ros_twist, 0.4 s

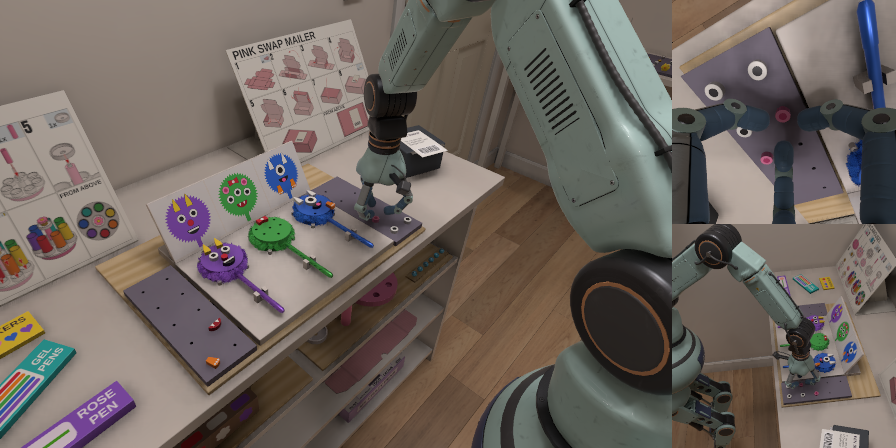R 421 -275 44, -1 1 -100, 89 46 0, 28, tips 0 -22 132, 19 11 133, -19 11 132. Base. Camera 60 393 606, 44 -65 -62, -80 -59 4

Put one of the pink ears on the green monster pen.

twist: {linear: {x: -0.002, y: -0.001, z: -0.012}, angular: {x: 0.00, y: 0.00, z: 0.00}}
gripper: {position: 0.026}
thumb: {thumb_x: 0.000, thumb_y: 0.007, thumb_z: 0.000}
index: {index_x: -0.005, index_y: -0.003, index_z: 0.000}
middle: {middle_x: 0.005, middle_y: -0.003, middle_z: 0.000}
cmd_vel: {linear: {x: 0.000, y: 0.000}, angular: {z: 0.000}}
